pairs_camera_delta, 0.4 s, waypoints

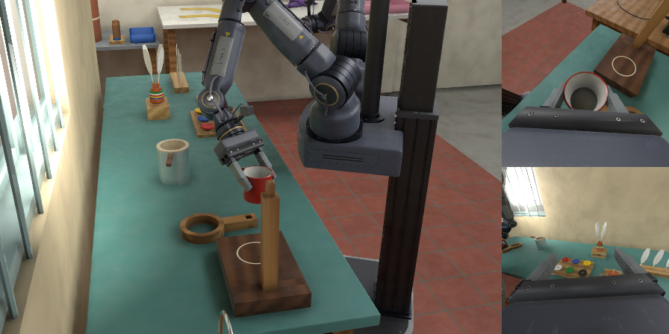R 95 -498 2055, -87 27 -41, -49 -43 76, 110. L 20 31 1324, 51 83 -22, -74 29 -61, 70. Base. Camera 714, 0 -90 -43

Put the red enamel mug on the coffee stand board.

R: position x=+0 y=+0 z=+0 rotation rx=+0.0 ry=+0.0 rz=+0.0 | L: position x=-7 y=+53 z=-110 rotation rx=-0.5 ry=+25.5 rz=+12.2 grip=-10 | base forward=+0 left=+0 turn_left=+0.0
